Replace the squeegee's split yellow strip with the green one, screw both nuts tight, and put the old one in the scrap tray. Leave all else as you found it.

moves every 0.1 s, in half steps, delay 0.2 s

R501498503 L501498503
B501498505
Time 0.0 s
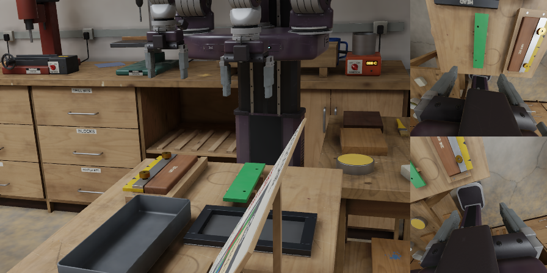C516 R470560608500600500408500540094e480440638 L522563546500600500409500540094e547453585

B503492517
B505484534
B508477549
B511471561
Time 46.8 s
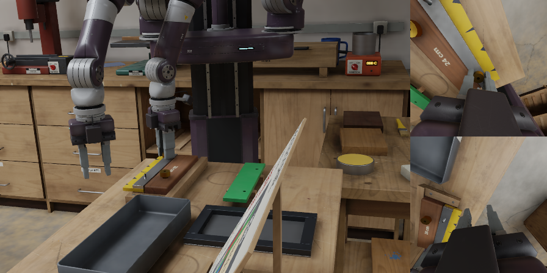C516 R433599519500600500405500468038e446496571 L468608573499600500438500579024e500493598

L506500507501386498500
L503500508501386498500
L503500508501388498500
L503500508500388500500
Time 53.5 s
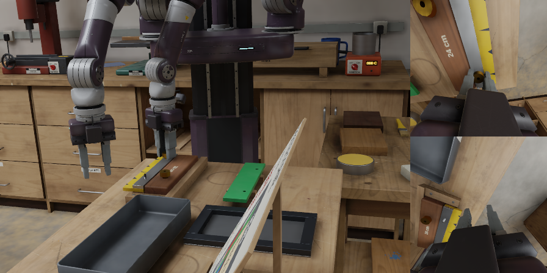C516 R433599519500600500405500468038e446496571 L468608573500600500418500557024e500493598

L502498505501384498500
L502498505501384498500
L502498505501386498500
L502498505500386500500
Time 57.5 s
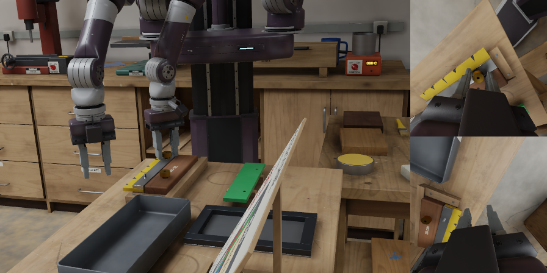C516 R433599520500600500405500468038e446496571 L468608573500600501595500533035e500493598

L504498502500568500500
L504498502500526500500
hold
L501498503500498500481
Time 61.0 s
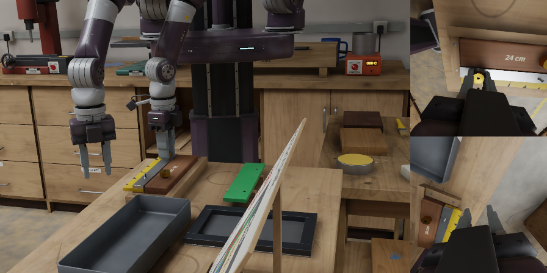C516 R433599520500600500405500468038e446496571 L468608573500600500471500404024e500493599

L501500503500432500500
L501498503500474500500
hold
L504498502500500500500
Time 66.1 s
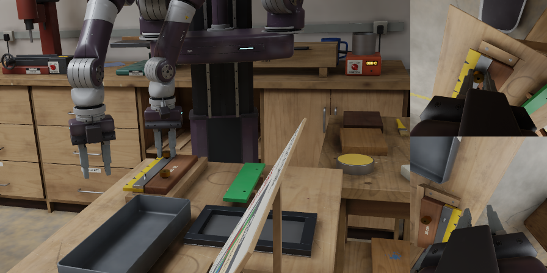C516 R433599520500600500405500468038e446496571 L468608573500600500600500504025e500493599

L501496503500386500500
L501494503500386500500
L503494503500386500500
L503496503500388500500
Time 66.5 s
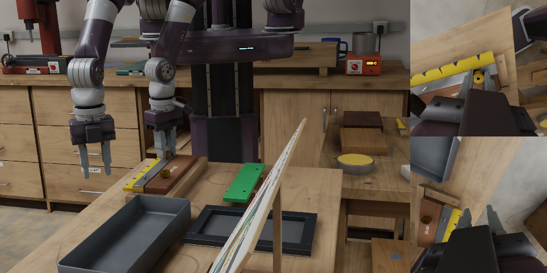C516 R433599520500600500405500468038e446496571 L468608573500600500564500576025e500494599

L503496503500386500500
L503496503501384498500
L503496503501386498500
L503496503500386500500
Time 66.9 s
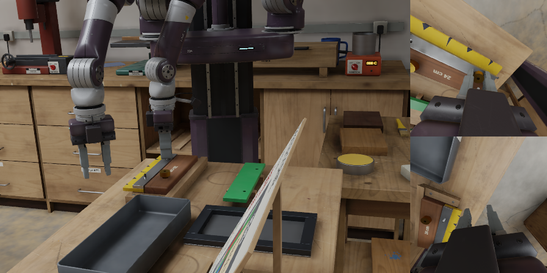C516 R433599520500600500405500468038e446496571 L468608573500600500486500599025e500493599

L503496503500386500500
L503496503501386498500
L503496503501386498500
L501496503498386499500
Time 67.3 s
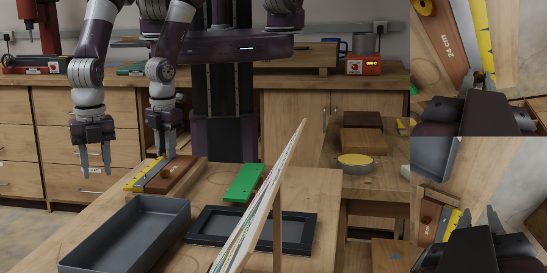C516 R433599519500600500405500468038e446496571 L468608573500600500418500557025e500493599

L501496503498386499500
L501496503500386500500
L501496503500386500500
L501496503500386500500
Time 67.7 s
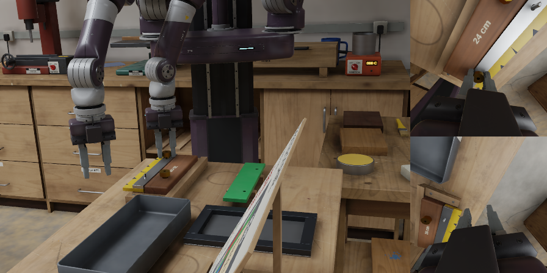C516 R433599520500600500405500468038e446496571 L468608573500600500403500477025e500493599

L501496503500386500500
L501496503501386498500
L501496503501386498500
L501496503500386500500
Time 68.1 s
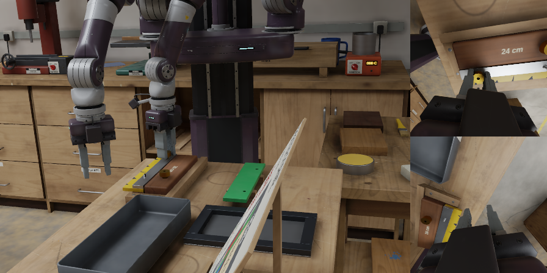C516 R433599520500600500405500468038e446496571 L468608573500600500451500413024e500493599

L501496503500394500510
L501496503500432500500
L501496503500474500500
hold
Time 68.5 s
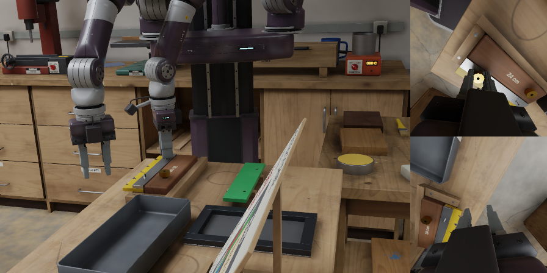C516 R433599520500600500405500468038e446496571 L468608573500600500530500404024e500493599

hold
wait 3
L504500502
hold
hold
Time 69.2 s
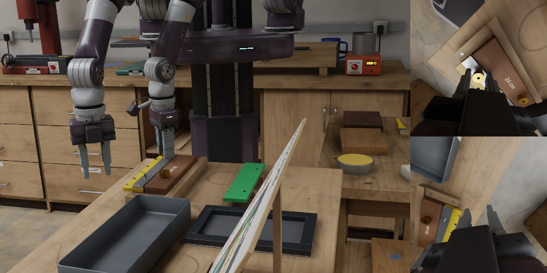C516 R433599520500600500405500468038e446496571 L468607573500600500540500408034e500493599

hold
L503498503500542500500
L503498503499584502500
L501498503499604502500
L502498501500606500500
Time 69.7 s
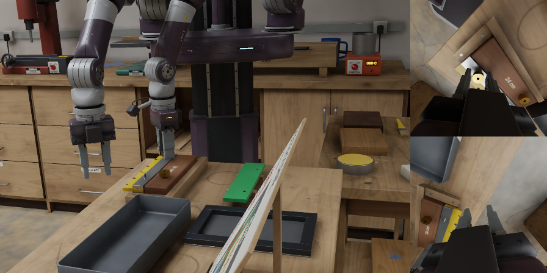C516 R433599520500600500405500468038e446496571 L468608573500600500530500405034e500493599

L502500501500608500500
L503498503502606501500
L503498503502606501500
L502498501500606500500
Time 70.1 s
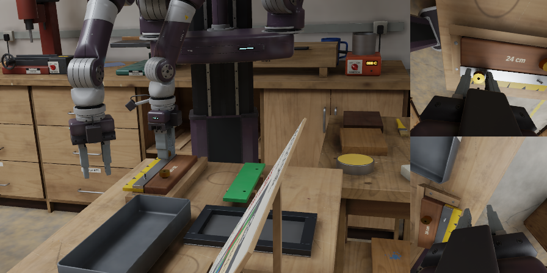C516 R433599520500600500405500468038e446496571 L468608573500600500456500410034e500493599

L502498501499608502500
L501498503501604503500
L503498503500604500500
L504498502500606500500
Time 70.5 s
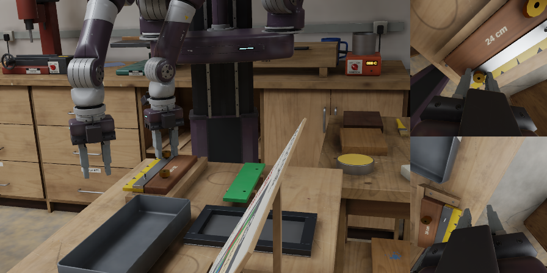C516 R433599520500600500405500468038e446496571 L468608573500600500405500468034e500493599

L502498501500606500500
L502498501500606500500
L501498503500606500500
L501498503500606500500
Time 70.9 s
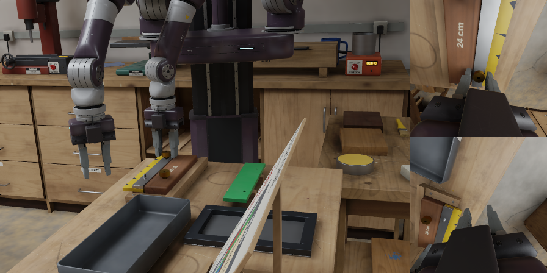C516 R433599520500600500405500468038e446496571 L468608573500600500409500542034e500493599

L501498503500606500500
L504498502502606501500
L504498502502606501500
L502498501499604502500
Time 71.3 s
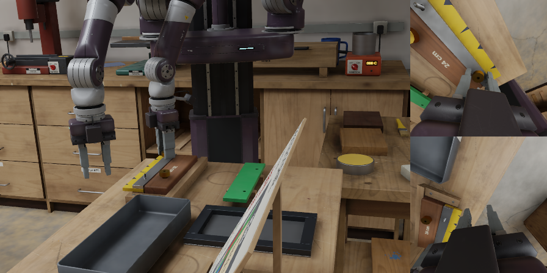C516 R433599520500600500405500468038e446496571 L468608574500600500465500594034e500493599

L501498503499606502500
L501498503500606500500
L502498501500606500500
L502498501499606502500
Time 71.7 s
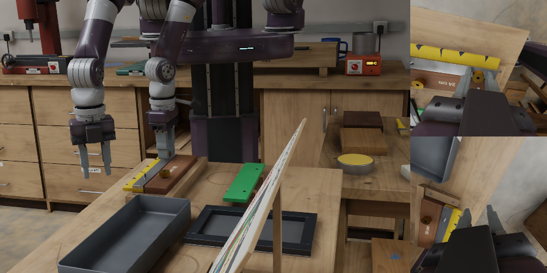C516 R433599520500600500405500468038e446496571 L468608574500600500540500592034e500493599

L504498502499606502500
L503498503500600500500
L501498503500562500500
L502498501500524500500
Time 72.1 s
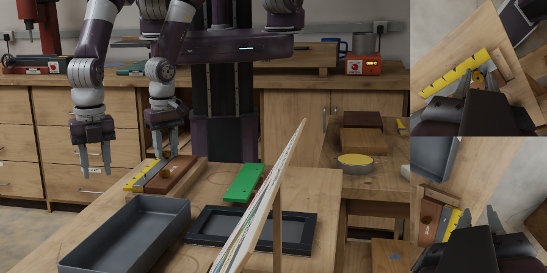C516 R433599520500600500405500468038e446496571 L468608573500600500593500538034e500493599

hold
L502498501500500500481
L501498503
L503498503
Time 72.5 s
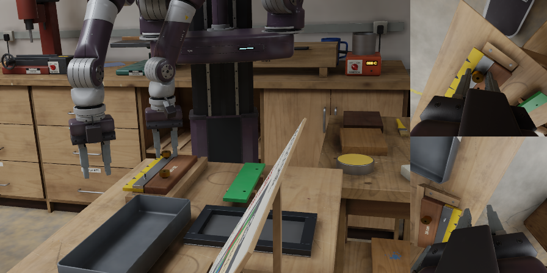C516 R433599520500600500405500468038e446496571 L468608573500600500599500510034e500493599

hold
hold
hold
L503498503500456500500
L503498503500414500500
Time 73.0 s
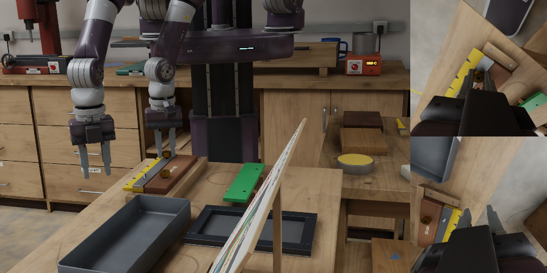C516 R433599520500600500405500468038e446496571 L468608573500600500599500510024e500493599

L503498503500394500500
L503498503500396500500
L503498503500394500500
L503498503500394500500
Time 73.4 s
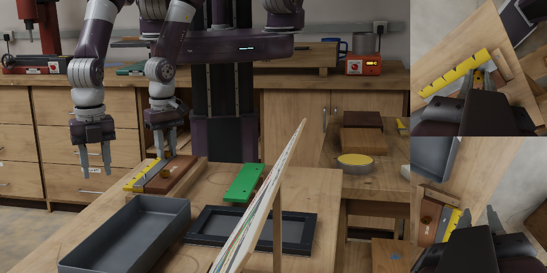C516 R433599520500600500405500468038e446496571 L468608573500600500583500556024e500493599

L503498503500394500500
L503498503501394498500
L503498503501392498500
L503498503500394500500
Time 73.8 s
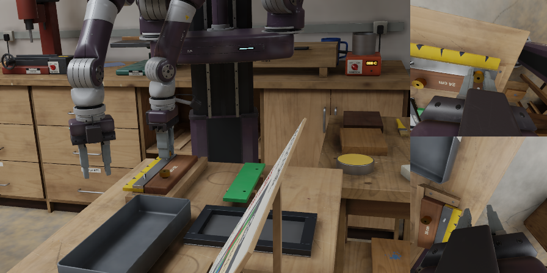C516 R433599520500600500405500468038e446496571 L468607573500600500521500598024e501493599

L503498503500394500500
L503498503501392498500
L503498503501394498500
L503498503500394500500
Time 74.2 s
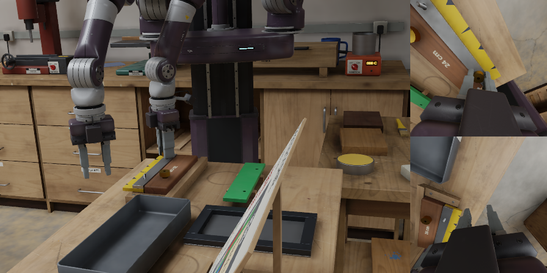C516 R433599520500600500405500468038e446496571 L468607573500600500446500584024e500493599

L503498503498394499500
L503498503498394499500
L503500503500394500500
L503500503500392500500
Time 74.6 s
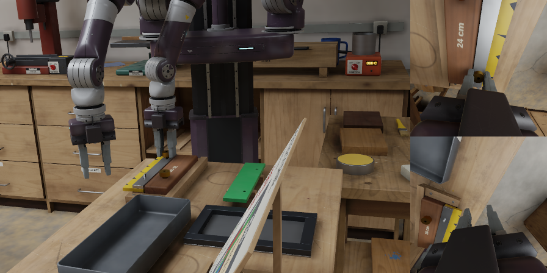C516 R433599520500600500405500468038e446496571 L468607573500600500403500523024e500493599

L502500505500392500500
L502500505500392500500
L503500503501394498500
L503500503501394498500
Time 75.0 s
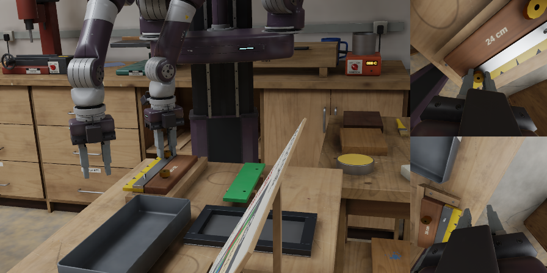C516 R433599520500600500405500468038e446496571 L468607573500600500414500448024e500493599

L503500503500392500500
L503500503500394500500
L503500503500394500500
L503500503500402500500
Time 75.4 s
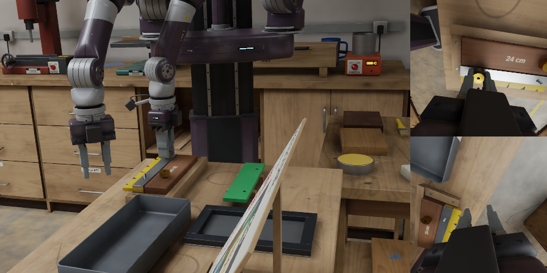C516 R433599520500600500405500468038e446496571 L468607573500600500475500403024e500493599

L503500503500436500500
hold
L503500503501496498500
hold
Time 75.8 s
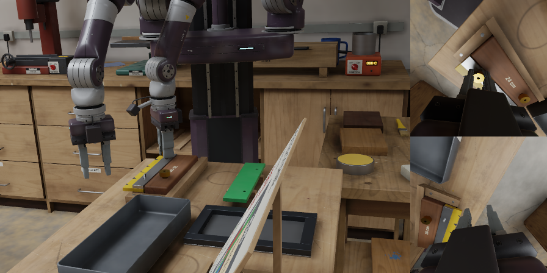C516 R433599520500600500405500468038e446496571 L468607573499600500539500408024e501493599

hold
hold
L503496503
L503494503
L503490503
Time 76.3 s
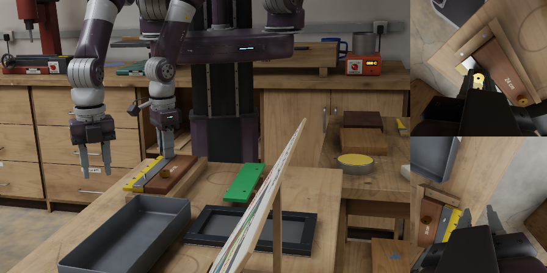C516 R433599520500600500405500468038e446496571 L468607573500600500541500409024e500493599

L503488503
L503486503
L503486503
hold
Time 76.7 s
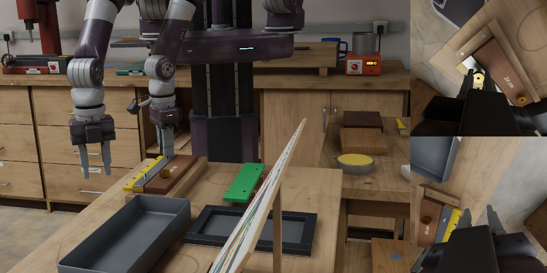C516 R433599520500600500405500468038e446496571 L468606574500600500541500409024e501492599

hold
L500498500
hold
hold
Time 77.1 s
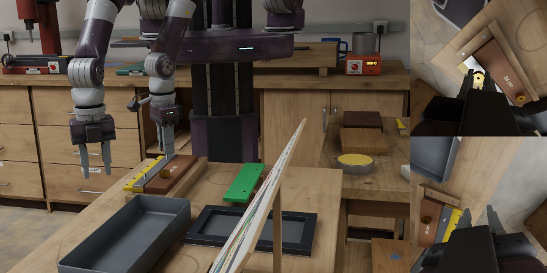C516 R433599520500600500405500468038e446496571 L468605574500600501541500409024e501491599

hold
L511488496
L522478490
L534482482
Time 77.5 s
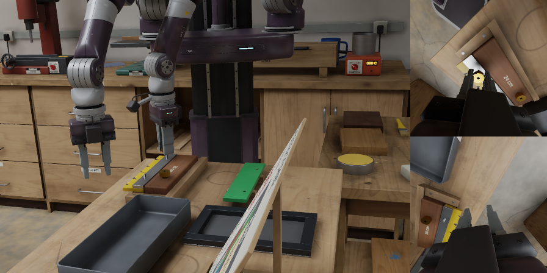C516 R433599520500600500405500468038e446496571 L468605574500600501541500409024e501491599

L540496478
L538508478
L534514482
L522520490
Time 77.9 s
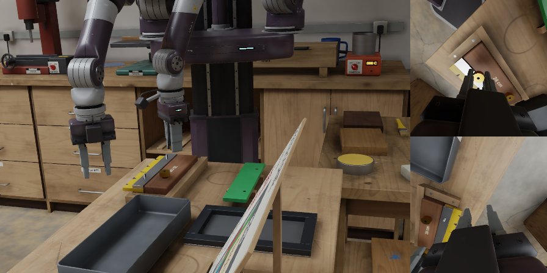C516 R433599520500600500405500468038e446496571 L475602569500600501541501409024e504488596

L510524498
L504520502
L502512501
L502506501499500502500
